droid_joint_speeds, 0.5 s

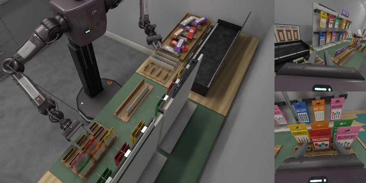R joints -11 73 -17 90 0 6 -110, 578 -467 105, 89 17 -42, 19 -98 -1, 90. L joints -18 95 -51 114 58 18 -110, 434 324 179, 86 -50 -6, -50 -87 0, 26. Torso joints 757. Base. Camera 1084 -568 1153, -41 42 -81, 72 69 0

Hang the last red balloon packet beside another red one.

[0.03, -0.02, -0.01, -0.03, -0.02, 0.02, -0.01, 0.18, 0.00, 0.00, 0.00, 0.00, 0.00, 0.00, 0.00, 0.77, 0.000, 0.000, 0.000, 0.000]
